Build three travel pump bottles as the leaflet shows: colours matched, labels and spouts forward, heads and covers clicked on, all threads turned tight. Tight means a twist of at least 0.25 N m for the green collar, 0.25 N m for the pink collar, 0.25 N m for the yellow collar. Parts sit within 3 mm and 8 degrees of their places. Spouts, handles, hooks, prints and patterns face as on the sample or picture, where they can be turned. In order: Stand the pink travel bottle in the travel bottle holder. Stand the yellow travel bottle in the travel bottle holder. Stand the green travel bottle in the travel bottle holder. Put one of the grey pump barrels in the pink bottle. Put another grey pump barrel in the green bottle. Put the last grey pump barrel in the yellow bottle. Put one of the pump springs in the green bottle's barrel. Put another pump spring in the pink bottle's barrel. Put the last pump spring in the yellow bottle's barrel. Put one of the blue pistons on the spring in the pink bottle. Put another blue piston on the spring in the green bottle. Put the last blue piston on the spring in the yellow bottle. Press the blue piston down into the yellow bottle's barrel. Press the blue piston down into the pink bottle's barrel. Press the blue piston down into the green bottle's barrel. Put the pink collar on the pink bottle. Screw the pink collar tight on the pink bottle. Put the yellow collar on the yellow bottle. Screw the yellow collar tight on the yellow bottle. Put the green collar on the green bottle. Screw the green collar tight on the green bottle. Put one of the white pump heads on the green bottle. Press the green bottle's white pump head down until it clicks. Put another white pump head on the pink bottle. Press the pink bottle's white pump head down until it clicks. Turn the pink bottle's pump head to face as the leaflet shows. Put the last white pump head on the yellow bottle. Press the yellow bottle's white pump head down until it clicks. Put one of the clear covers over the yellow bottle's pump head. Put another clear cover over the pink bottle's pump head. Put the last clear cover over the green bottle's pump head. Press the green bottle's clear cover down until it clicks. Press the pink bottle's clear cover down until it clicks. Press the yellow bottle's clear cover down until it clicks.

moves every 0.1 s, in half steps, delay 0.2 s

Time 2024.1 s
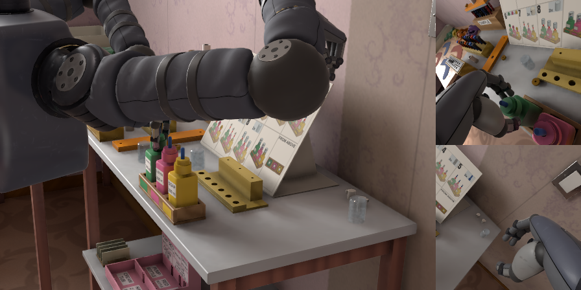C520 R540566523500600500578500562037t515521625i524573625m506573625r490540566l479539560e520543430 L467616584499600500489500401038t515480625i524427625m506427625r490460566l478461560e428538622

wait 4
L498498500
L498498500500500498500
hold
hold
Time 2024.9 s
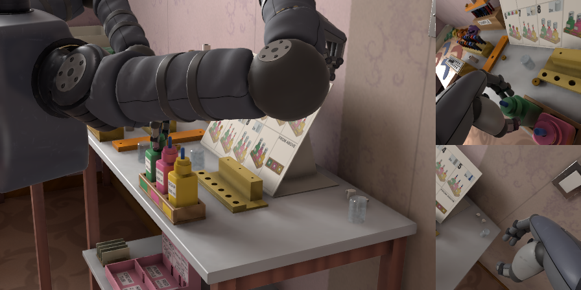C520 R540566523500600500578500562037t515521625i524573625m506573625r490540566l479539560e520543430 L467616584499600500489500401038t515480625i524427625m506427625r490460566l478461560e428538622

hold
hold
hold
L500502500
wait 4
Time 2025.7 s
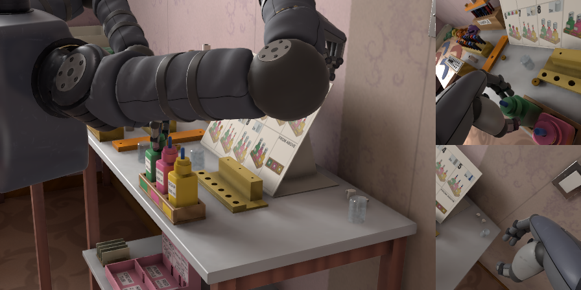C520 R540566523500600500578500562037t515521625i524573625m506573625r490540566l479539560e520543430 L467616584500600500489500401038t515480625i524427625m506427625r490460566l478461560e427538622

hold
L498498500502502500500
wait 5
L502500500
L502500500499498502500
hold
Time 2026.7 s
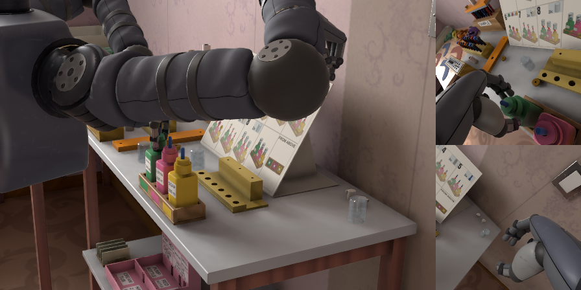C520 R540566523500600500578500562037t515521625i524573625m506573625r490540566l479539560e520543430 L467616584500600501488501401038t515480625i524427625m506427625r490460566l478461560e428538622

hold
hold
hold
L498500499500500498500
hold
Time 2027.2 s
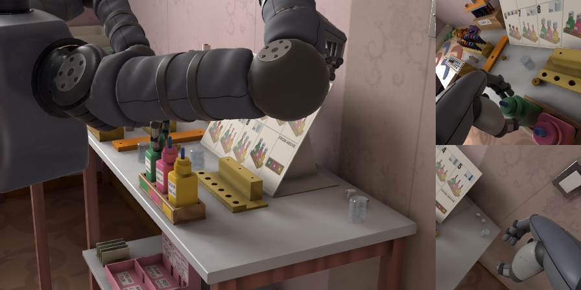C520 R540566523500600500578500562037t515521625i524573625m506573625r490540566l479539560e520543430 L467616584499600500489500401038t515480625i524427625m506427625r490460566l478461560e428538622

hold
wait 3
L500500502502502500500
hold
hold
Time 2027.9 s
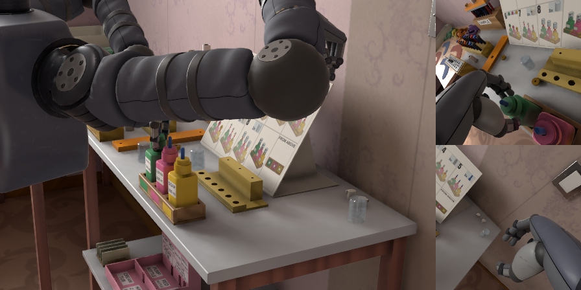C520 R540566523500600500578500562037t515521625i524573625m506573625r490540566l479539560e520543430 L467616584500600500489500401038t515480625i524427625m506427625r490460566l478461560e428538622

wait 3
L500500500498498500500
Le500494498
hold
hold
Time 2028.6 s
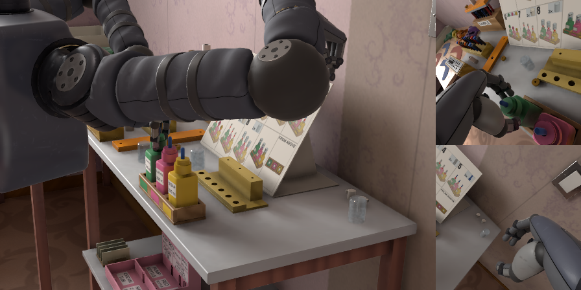C520 R540566523500600500578500562037t515521625i524573625m506573625r490540566l479539560e520543430 L467616584500600500488500401038t515480625i524427625m506427625r490460566l478461560e428538622

hold
hold
hold
L500500498
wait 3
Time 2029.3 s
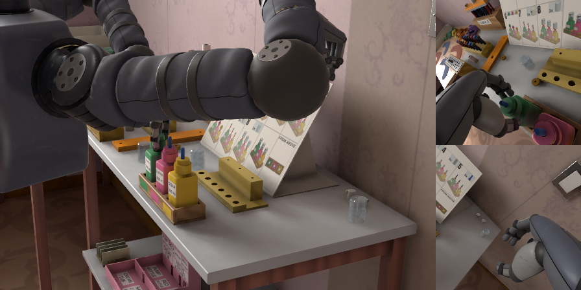C520 R540566523500600500578500562037t515521625i524573625m506573625r490540566l479539560e520543430 L467616584500600500489500401038t515480625i524427625m506427625r490460566l478461560e428537622

hold
hold
L498500500502500500500
hold
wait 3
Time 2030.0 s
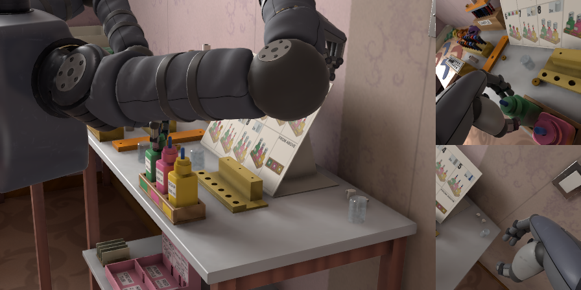C520 R540566523500600500578500562037t515521625i524573625m506573625r490540566l479539560e520543430 L467616584500600500489500401038t515480625i524427625m506427625r490460566l478461560e428537622

hold
L500498502
L500498502498502500500
hold
L500500500500500500500
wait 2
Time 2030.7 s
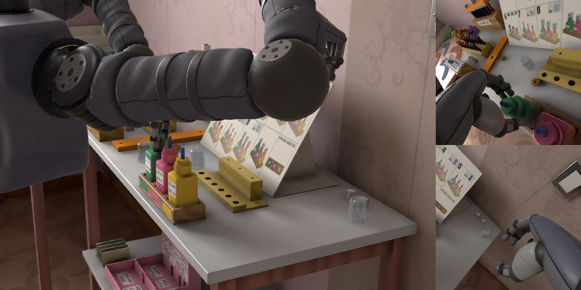C520 R540566523500600500578500562037t515521625i524573625m506573625r490540566l479539560e520543430 L467616584500600500488500401038t515480625i524427625m506427625r490460566l478461560e427537622

L500500500
hold
hold
L500500498
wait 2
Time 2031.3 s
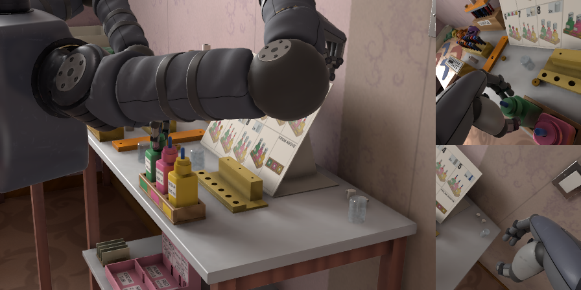C520 R540566523500600500578500562037t515521625i524573625m506573625r490540566l479539560e520543430 L467616584500600500488500401038t515480625i524427625m506427625r490460566l478461560e427537622

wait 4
L500502500500498500500
hold
hold
hold
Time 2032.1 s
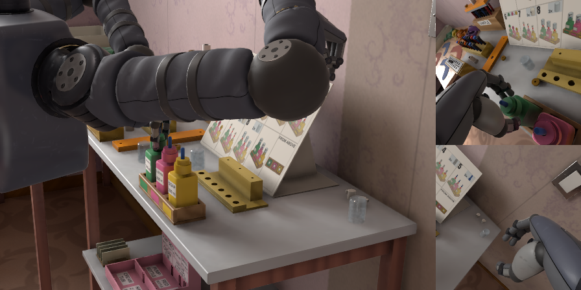C520 R540566523500600500578500562037t515521625i524573625m506573625r490540566l479539560e520543430 L467616584500600500489500401038t515480625i524427625m506427625r490460566l478461560e428537622

hold
hold
L499498502
L499498502500502500500
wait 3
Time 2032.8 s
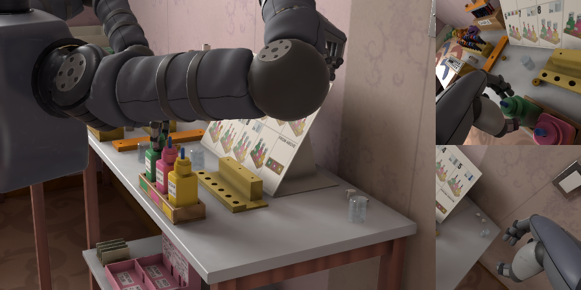C520 R540566523500600500578500562037t515521625i524573625m506573625r490540566l479539560e520543430 L467616584500600500488500401038t515480625i524427625m506427625r490460566l478461560e427537622

hold
hold
L500500498
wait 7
L500500500500498500500
hold
hold
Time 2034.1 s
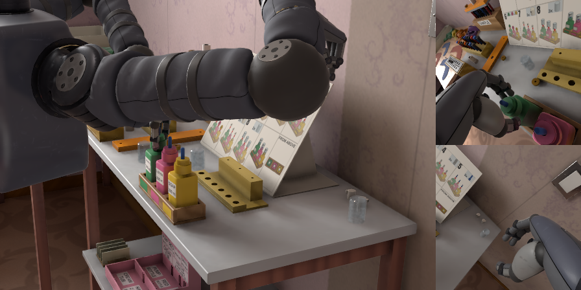C520 R540566523500600500578500562037t515521625i524573625m506573625r490540566l479539560e520543430 L467616584500600500488500401038t515480625i524427625m506427625r490460566l478461560e428537622

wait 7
L500500502500502500500
hold
hold
hold
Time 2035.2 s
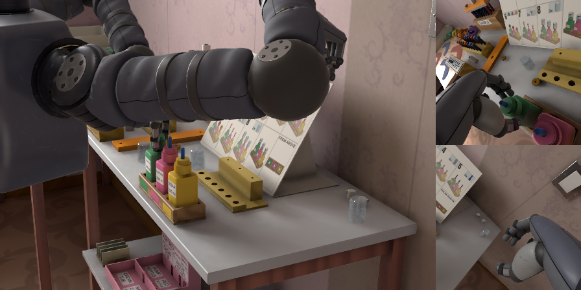C520 R540566523500600500578500562037t515521625i524573625m506573625r490540566l479539560e520543430 L467616584500600500488500401038t515480625i524427625m506427625r490460566l478461560e428537622

hold
hold
L498498499
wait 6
L502502500
hold
L500500500
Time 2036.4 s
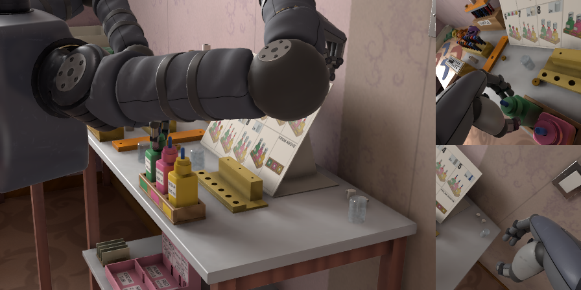C520 R540566523500600500578500562037t515521625i524573625m506573625r490540566l479539560e520543430 L467616584500600500488500401038t515480625i524427625m506427625r490460566l478461560e428537622

hold
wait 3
L500500500500498498500
L498500500
hold
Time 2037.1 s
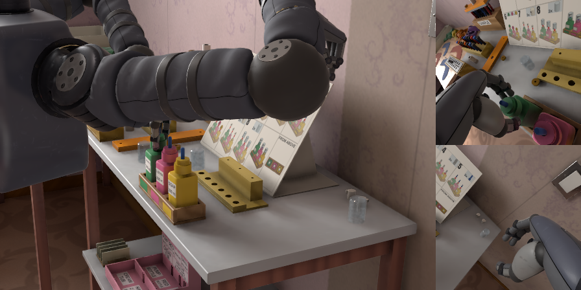C520 R540566523500600500578500562037t515521625i524573625m506573625r490540566l479539560e520543430 L467616584500600500488500401038t515480625i524427625m506427625r490460566l478461560e428537622

hold
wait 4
L500500500500502502500
hold
hold
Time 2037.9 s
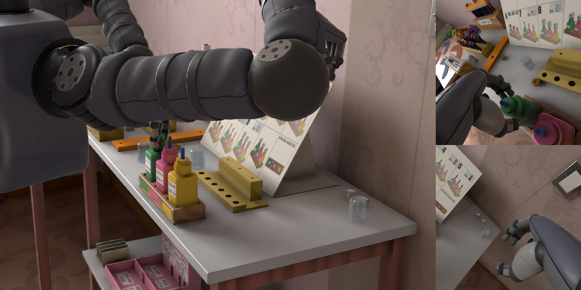C520 R540566523500600500578500562037t515521625i524573625m506573625r490540566l479539560e520543430 L467616584501600500489500401038t515480625i524427625m506427625r490460566l478461560e427537622

L500498500
hold
hold
L500500500
L502500500500498500500
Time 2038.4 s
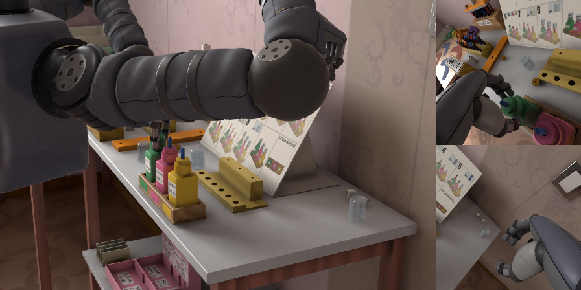C520 R540566523500600500578500562037t515521625i524573625m506573625r490540566l479539560e520543430 L467616584500600500488500401038t515480625i524427625m506427625r490460566l478461560e428537622

hold
hold
L498500500
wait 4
L498502500500502500500
hold
L498500500
